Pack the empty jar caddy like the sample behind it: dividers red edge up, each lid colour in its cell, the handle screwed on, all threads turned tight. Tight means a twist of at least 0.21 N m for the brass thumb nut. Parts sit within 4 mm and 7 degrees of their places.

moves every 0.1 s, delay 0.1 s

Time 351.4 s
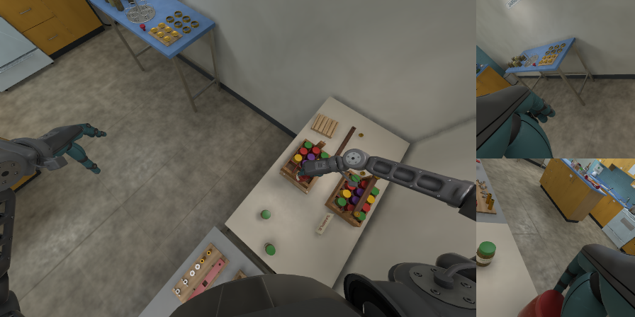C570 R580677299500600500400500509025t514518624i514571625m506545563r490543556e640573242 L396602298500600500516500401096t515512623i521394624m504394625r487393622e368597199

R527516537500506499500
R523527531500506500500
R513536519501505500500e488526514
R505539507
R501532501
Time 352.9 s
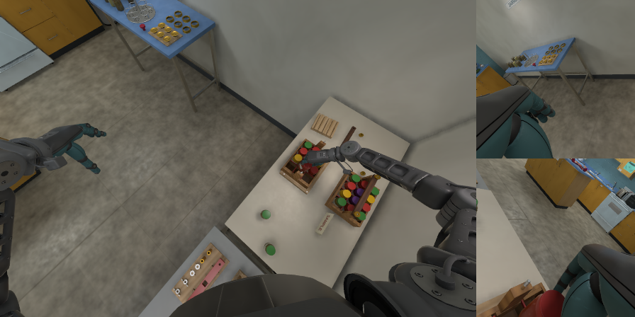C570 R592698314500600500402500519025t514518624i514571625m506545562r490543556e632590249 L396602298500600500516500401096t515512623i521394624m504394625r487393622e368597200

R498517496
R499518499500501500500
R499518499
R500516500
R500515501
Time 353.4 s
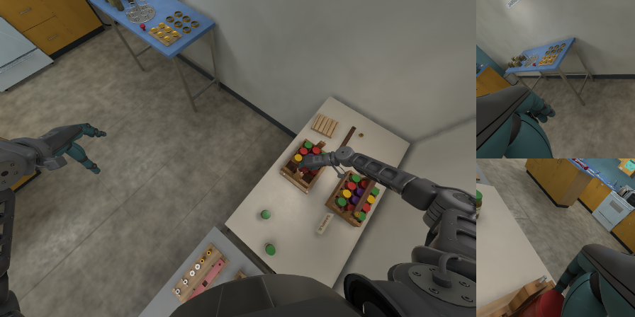C570 R591708311500600499402500519025t514518624i514571625m506545562r490543556e629597250 L396602298500600500516500401096t515512623i521394624m504394625r487393622e368597200

R500518500
R501521499
R501520500
R500516501
R500509501
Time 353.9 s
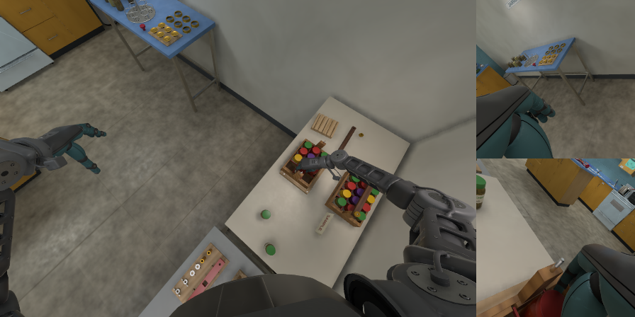C570 R591718311500600499402500519025t514518624i514571625m506545562r490543556e623605251 L396602298500600500516500401096t515512623i521394624m504394625r487393622e368597200

hold
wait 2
Rt501514498i502486497
Rt501500500i500499500
Rt500498500i500502500
Rt500496500i500504500
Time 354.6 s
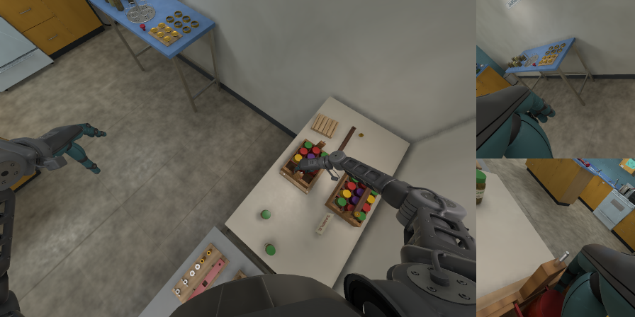C570 R591720312500600499402500519027t514517624i514573626m506545562r490543556e622606251 L396602298500600500516500401096t515512623i521394624m504394625r487393622e368597199

Rt500491500i500511500m500499503r500499502
R500501500t501491500i501513499m500499506r500499505
Rt501496500i501507500r500499505
Rt501500500m500500506r500499505
R500494500m500500506r500499505
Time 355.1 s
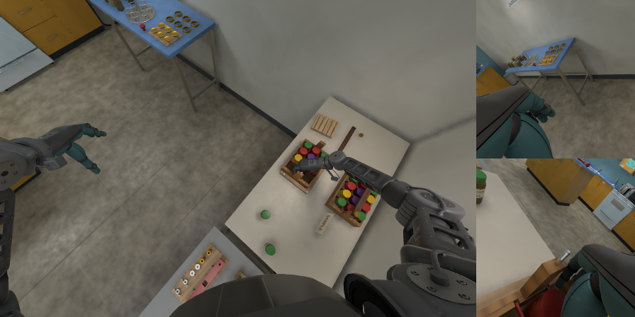C570 R591720312500600499402500519041t514509624i515585625m506544568r490542560e622606252 L396602298500600500516500401096t515512623i521394624m504394625r487393622e368597200

R500484500i500499500r500499504e510486501
R500472499500497500500r500499503
R498462498502493501500t500501500m500500501
R492459490503488502500
R484462481503485502500
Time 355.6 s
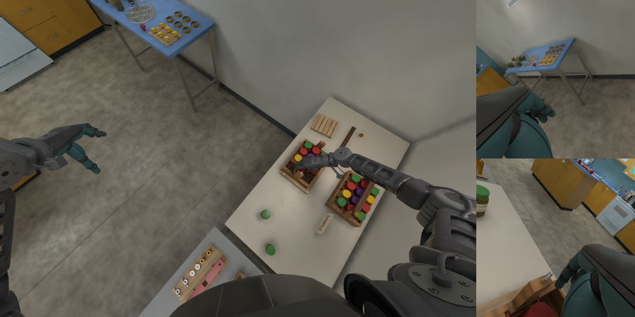C570 R590707311500600501401500512039t515510624i515583626m506544574r490541566e628598250 L396602298500600500516500401096t515512623i521394624m504394625r487393622e368597199

R479472475504483502500
R477482472504482503500
R475489470504482503500
R472493468504482502500
R469496465504482502500
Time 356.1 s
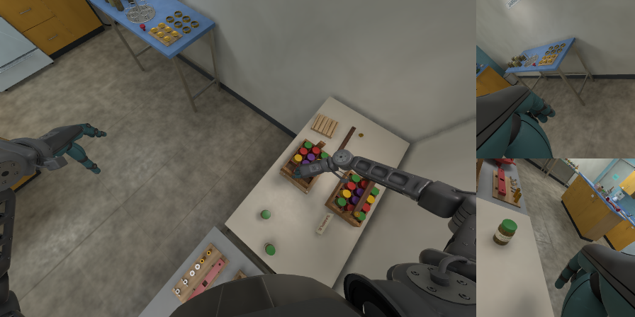C570 R578695297494600508402496480039t515510624i515583626m506544574r490541566e635588246 L396602298500600500516500401096t515512623i521394624m504394625r487393622e368597199

R467498462504483502500e501498500
R465500461504483502500
R465500460504483502500
R465501460503483503500
R466502461503482503500
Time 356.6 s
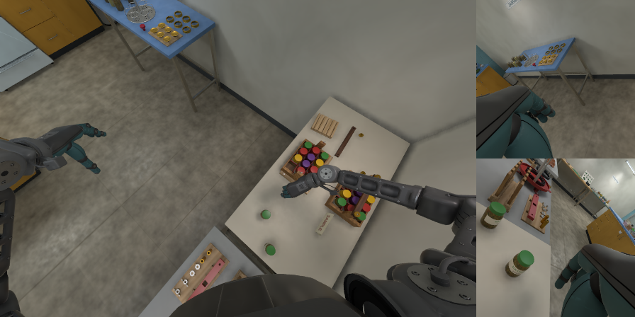C570 R559694277487598513414495450038t515510624i515583626m506544574r490541566e635587245 L396602298500600500516500401096t515512623i521394624m504394625r487393622e368597200

R468504464504482502500
R471506467504482502500
R474510470504482502500
R476515472504483502500
R478521475504483502500
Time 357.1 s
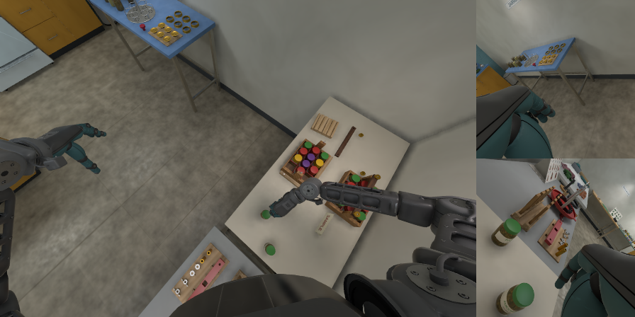C570 R543698259479597514435497424038t515510624i515583626m506544574r490541566e631595246 L396602298500600500516500401096t515512623i521394624m504394625r487393622e367597200

R482529480504484502500e480525507
R488530487503487502500
R494525494502491501500
R499517497501495500500
R500507500501498500500
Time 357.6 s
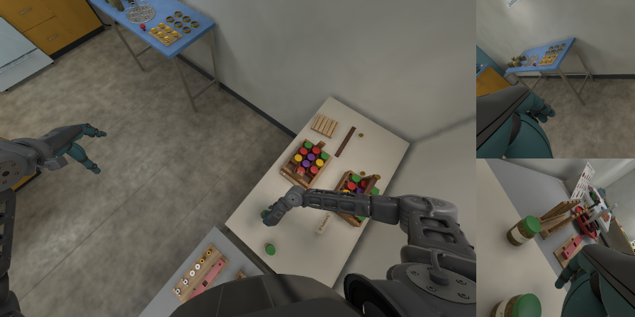C570 R536712251473595513455500411038t515510624i515583626m506544574r490541566e622608249 L396603298500600500516500401096t515512623i521394624m504394625r487393622e368597199

R500501500
hold
hold
R502506500
R503512500
R502515499
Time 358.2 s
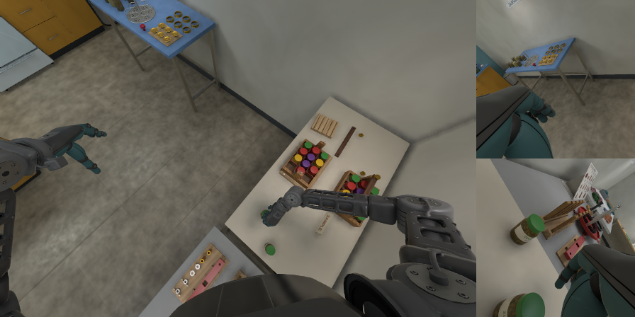C570 R536714251472595514456500410038t515510624i515583626m506544574r490541566e621610249 L396603298500600500516500401096t515512623i521394624m504394625r487393622e368597199

R501516500
R501515500
R500512500
hold
R500502500
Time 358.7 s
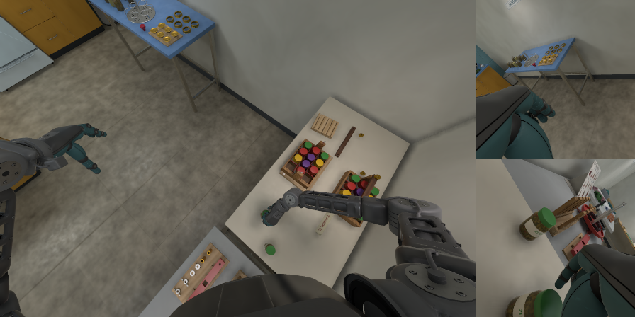C570 R537721251472595514456500410038t515510624i515583626m506544574r490541566e618613248 L396603298500600500516500401096t515512623i521394624m504394625r487393622e368597199

hold
hold
Rt500505500i500495500
hold
Ri500495500
Rt500504500i500495500
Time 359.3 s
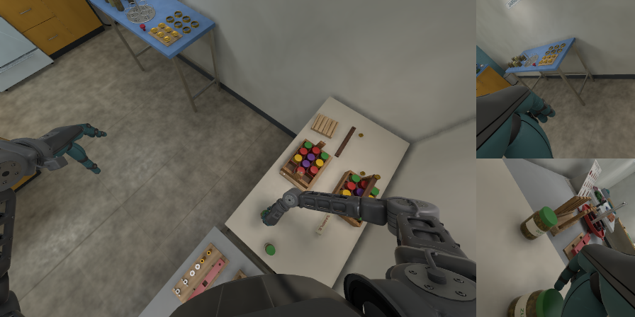C570 R537722251472595514456500410032t515515624i515579626m506544574r490541566e618613248 L396603298500600500516500401096t515512623i521394624m504394625r487393622e368597199

Ri500495500
Rt500504500i500494500
Rt500499500i500494500
Ri500497500
Rt501510499i501491498m500500499r500500499
Rt502521496i502483495m500500497r500500497
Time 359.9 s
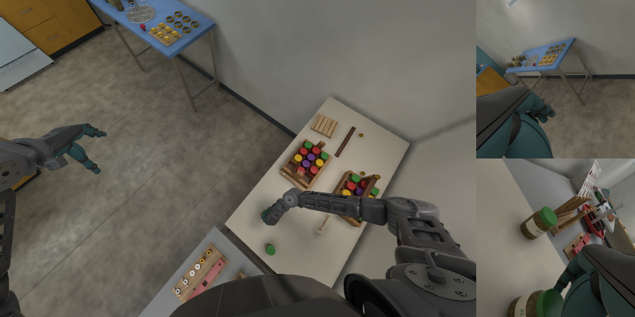C570 R537722251472595514456500410028t514515624i515572626m506544574r490541566e618613248 L396603298500600500516500401096t515512623i521394624m504394625r487393622e368597199

R500498500t502527494i503475492
R500489500m500500497r500500497
R501478500500502500500t502526494i504474492m500500497r500500497
R503464502500506500500m500500497
R506454504500511500500m500500497r500501497
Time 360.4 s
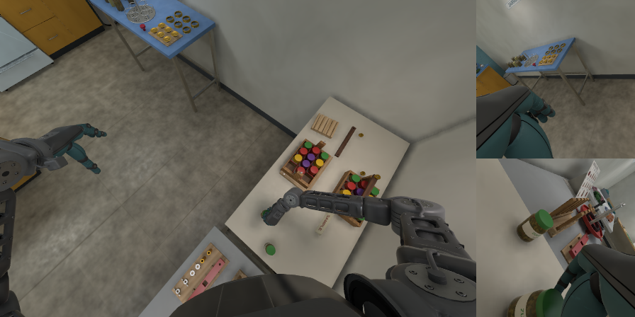C570 R537716251473595515454500411025t515518624i515571625m507544569r490541561e623608248 L396602298500600500516500401096t515512623i521394624m504394625r487393622e368597199

R513450509499514500500
R520453515499516500500t502527493i503475492m500500497r500501497
R527460521500517500500
R532468525500518501500m500500497r500501498
R537477529500518501500
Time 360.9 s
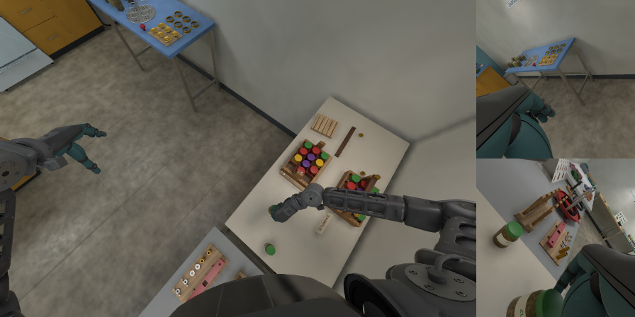C570 R547692259478595521431500428025t515518624i514571625m507544565r490542557e637586242 L396603298500600500516500401096t515512623i521394624m504394625r487393622e368597199

R540484532500517500500
R541490534500516500500
R542495535500515500500
R542497535500514501500
R542499535500514501500
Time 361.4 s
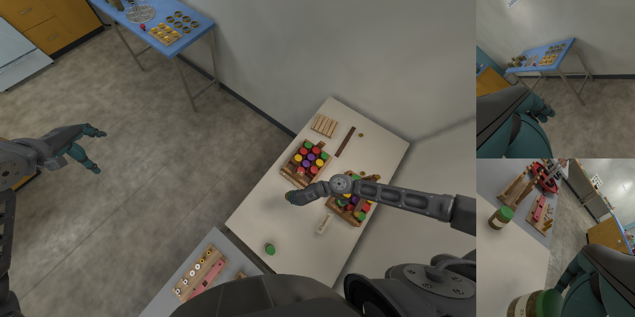C570 R569685276485595527412500452024t515518624i514571625m507544563r490543556e641572239 L396603298500600500516500401096t515512623i521394624m504394625r487393622e368597199

R543500534500514500500
R543500534500514500500
R542503534500515500500
R540507534501515500500
R533517528501515500500
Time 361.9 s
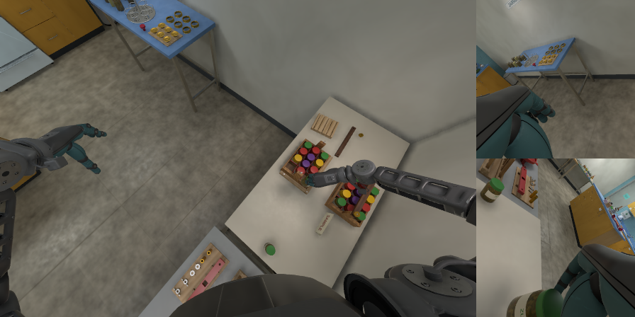C570 R593686294492595530403499477024t515518624i514571625m507544563r490543556e641571239 L396603298500600500516500401096t515512623i521394624m504394625r487393622e368597199

R525525521500513500500
R513526511500509499500
R505521504500505499500e495515506
R501512500
hold
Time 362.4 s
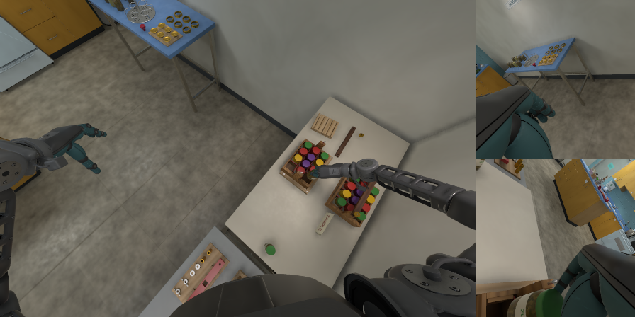C570 R602697302498595530400500493024t515518624i514571625m507544563r490543556e639579240 L396602298500600500516500401096t515512623i521394624m504394625r487393622e368597199

Rt500527493m500501499r500501499
hold
hold
hold
R499507500501500499500
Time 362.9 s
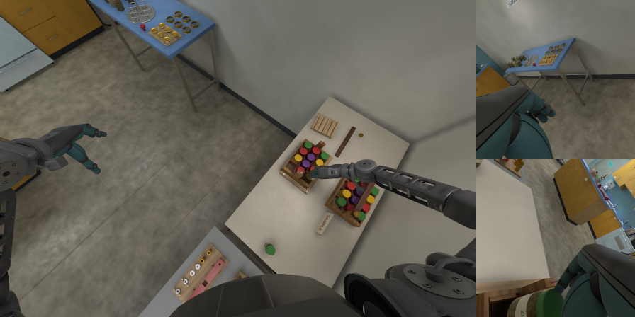C570 R602698302498595531400500494025t513518624i514571625m507545563r490544555e639580241 L396603298500600500516500401096t515512623i521394624m504394625r487393622e368597199

R498515500
R497521500500500499500e494521499
R500522500t503526493e493525498
R501521499e493522497
R501517500e494519497
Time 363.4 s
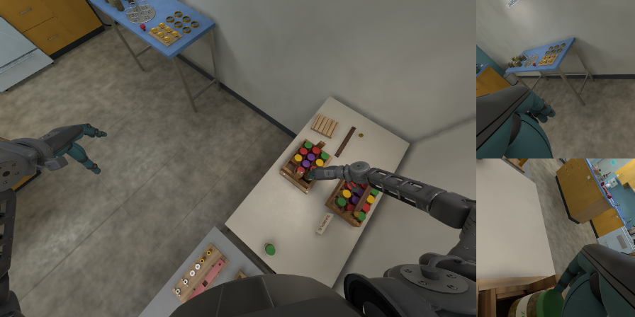C570 R601706302499595531400502493025t513518624i514571625m507545562r490544555e637588241 L396603298500600500516500401096t515512623i521394624m504394625r487393622e368597199

R500518501e492521496
R500522500e490524496
R500522500e489523497
R501519500e489520497
R501511500e493512498
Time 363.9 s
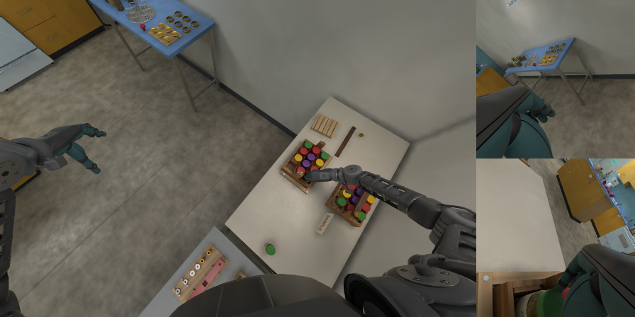C570 R601717302499595531400501493025t513518624i514571625m507545562r490544555e632599239 L396602298500600500516500401096t515512623i521394624m504394625r487393622e368597199

hold
Rt504527494
R500500500
Rt503520496i503481495
Rt500507499i501494499
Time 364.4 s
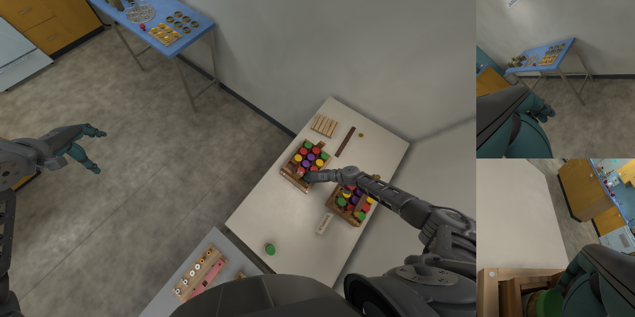C570 R602720302500595531400502493025t513518624i514570625m507545562r490544555e630603238 L396603298500600500516500401096t515512623i521394624m504394625r487393622e368597199

Rt499499500i500501500
Rt500497500i500503500
Rt500496500i500505500
Rt501491500i500512500m500499505r500498504
Rt501494500i500510500m500499506r500499505
Rt502498500i501506500m500500506r500499505
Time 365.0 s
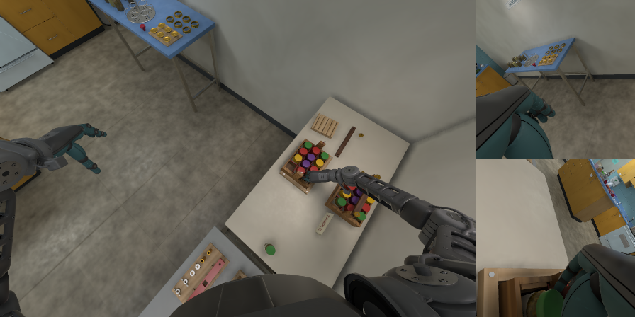C570 R602720302500595531400502493037t513510624i514580625m507544565r490542557e630603238 L396603298500600500516500401096t515512623i521394624m504394625r487393622e368597199

Rt501501500m500500506r500499506
Rm500500505
R500499500m500499504r500499504
R500490500r500499502
R500479499e511484493
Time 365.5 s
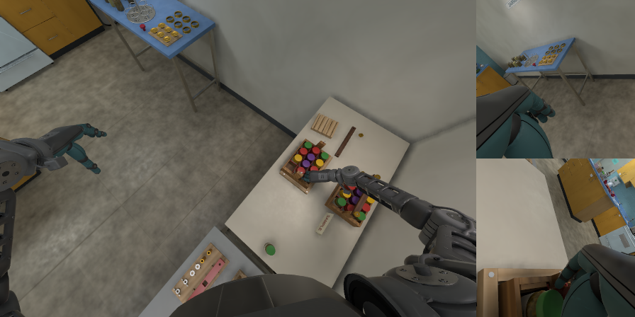C570 R601720302499595531400502493039t515510624i515583625m507544573r490541565e630602238 L396603298500600500516500401096t515512623i521394624m504394625r487393622e368597199

R499466497500497499500
R495460491499493499500
R488467481498488498500
R480481469496485498500
R472492460496483498500
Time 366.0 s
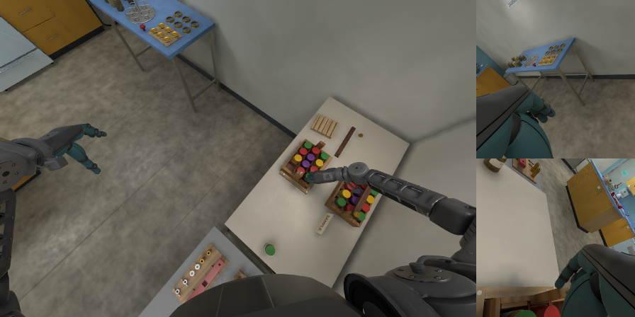C570 R598703296498596529402504481039t515510624i515583625m507543574r490540566e638588236 L396603298500600500516500401096t515512623i521394624m504394625r487393622e368597199

R470497456496483497500
R470500454497484497500
R470500455497484498500
R470500455496484498500
R470500455496485497500
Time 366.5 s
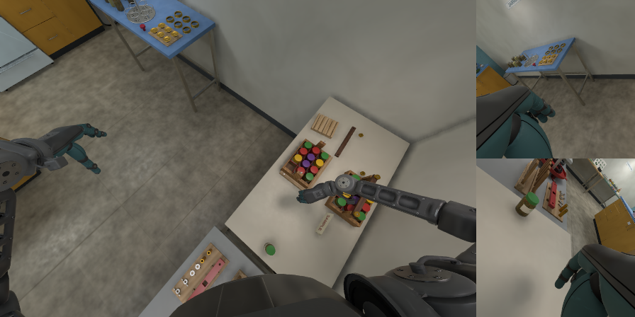C570 R580702270495598521414506449039t515510624i515583625m507543574r490540566e639583236 L396603298500600500516500401096t515512623i521394624m504394625r487393622e368597199

R469500455497485497500
R470500455497484497500
R470501455496484497500
R470501455496484497500
R470500455497485498500
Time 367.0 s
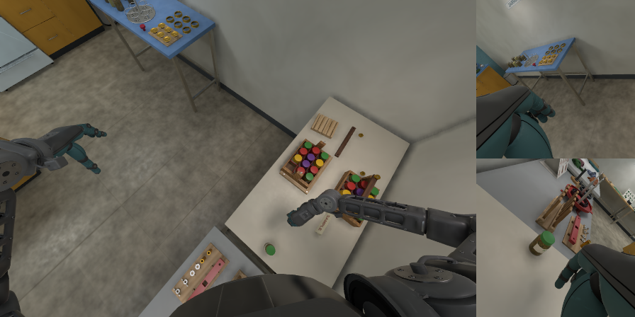C570 R565702248495599514430506429039t515510624i515583625m507543574r490540566e638587235 L396603298500600500516500401096t515512623i521394624m504394625r487393622e368597199

R470500455497485498500
R470500454496484497500
R469501455496484497500
R470503458497483497500
R473507460497483497500
